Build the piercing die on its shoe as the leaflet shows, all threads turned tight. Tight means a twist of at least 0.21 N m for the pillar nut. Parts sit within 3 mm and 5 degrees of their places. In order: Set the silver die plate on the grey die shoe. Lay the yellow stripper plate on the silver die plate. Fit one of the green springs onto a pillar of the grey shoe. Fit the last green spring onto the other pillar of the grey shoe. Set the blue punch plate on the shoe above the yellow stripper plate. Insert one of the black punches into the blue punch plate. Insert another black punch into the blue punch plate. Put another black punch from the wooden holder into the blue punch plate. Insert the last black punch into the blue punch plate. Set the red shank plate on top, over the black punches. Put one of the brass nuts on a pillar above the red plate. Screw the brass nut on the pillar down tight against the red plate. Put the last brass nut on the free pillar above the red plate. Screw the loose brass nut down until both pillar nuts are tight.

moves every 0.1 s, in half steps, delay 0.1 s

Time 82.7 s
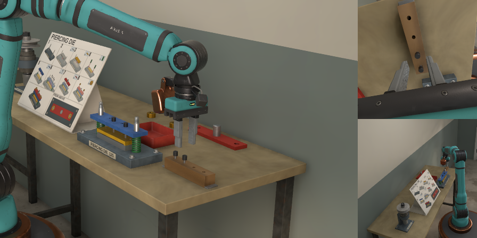C516 R509624627500600500422500438035

R498514499
R498532499
R498544499
R498544499
R498534499
R497524500
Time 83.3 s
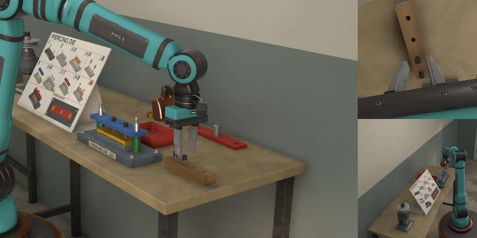C516 R509631626500600500422500438035

R497512500
hold
hold
R497496500500500500465
hold
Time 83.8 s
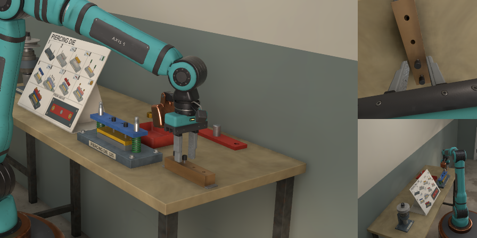C516 R509634626500600500422500438035

hold
hold
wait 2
R498470499
R498438499
R497402500
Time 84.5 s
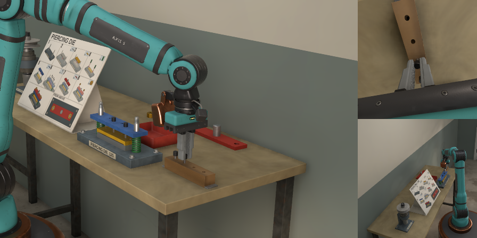C516 R509632626500600500422500438012

R496382502
R487374510
R473376522
R448398543
R429422561
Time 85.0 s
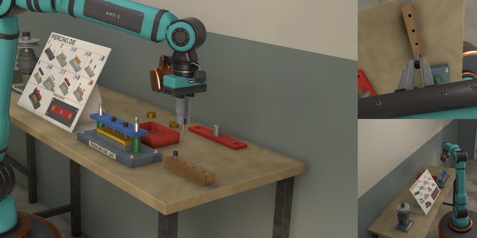C516 R506607629500600500422500438012

R412454578
R404476585
R402492588
R400496587
R400496587
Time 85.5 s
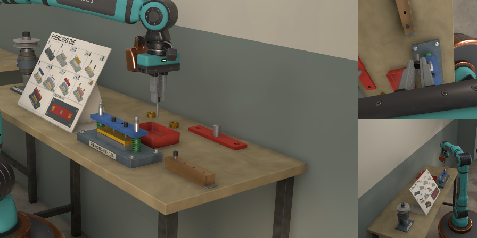C516 R487599646500600499422500438012

R400498587
R404506585
R413518577
R433536559
R456550539
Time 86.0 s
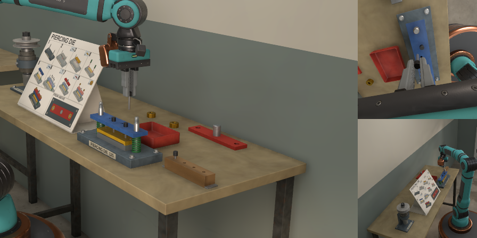C516 R467601664500600499422500438012

R478550518
R489538507
R494520501
hold
R498500499
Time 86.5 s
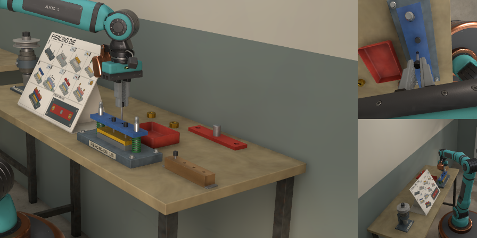C516 R462610668500600500422500438012

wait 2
R498506499501500498500
R500516497
R498526499503500500500
R498530499
R498536499
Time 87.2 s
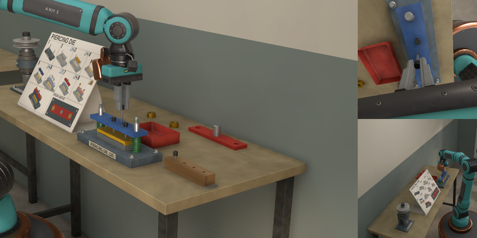C516 R463613668500600501422501438012

R498540499
R497540500
R497534500
R497520500
R498508499
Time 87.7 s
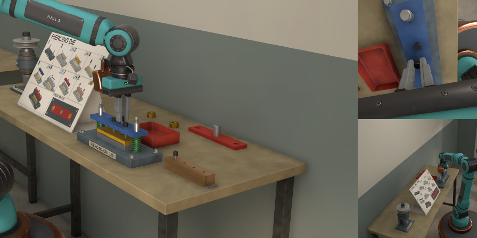C516 R463622668500600501422501438012

hold
hold
hold
R497500500500500500511
hold
hold
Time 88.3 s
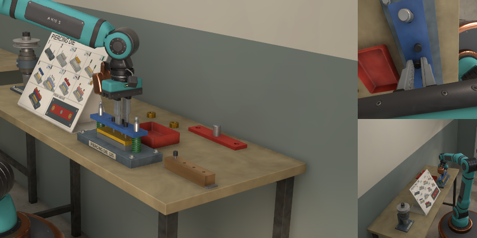C516 R463623668500600501422501438022

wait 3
R500472497
R505446494501500498513
R523422478
R545422459500500500500
R570444438
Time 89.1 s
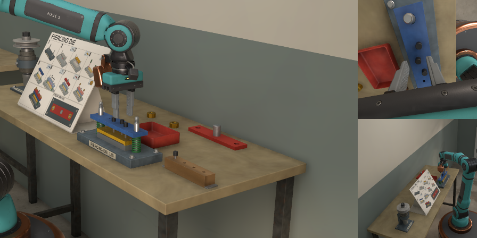C516 R464616667501600502422502437035

R587472426
R594492419497500500500
R598500417
R596502416
R594508419
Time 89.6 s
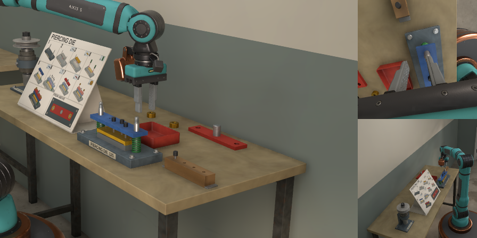C516 R482609651500600501422501437035

R585526427
R573544438
R551560456
R528564474
R510552490498500499500
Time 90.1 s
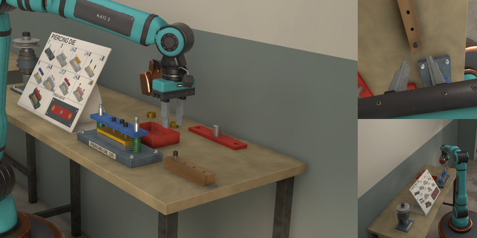C516 R501616636500600501422500437035

R501536496
R498518499
hold
hold
hold
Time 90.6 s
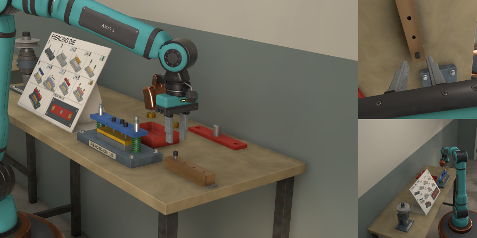C516 R502624634500600500422500437035

R497514500
R497532500
R498544499
R498544499
R498534499
